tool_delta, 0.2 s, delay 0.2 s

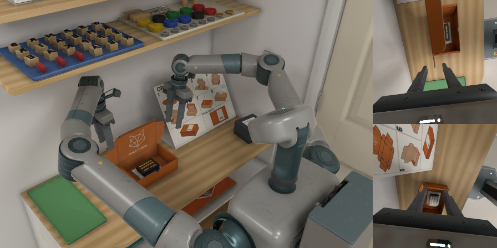R -39 871 1262, -12 99 -11, 68 0 -73, 53. L -292 860 1102, 7 99 8, 69 1 -73, 50. Base. Camera 1055, 1 57 82, 100 -2 0

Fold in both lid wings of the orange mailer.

R490443493500506500497 L501499502499500500500 B500500500
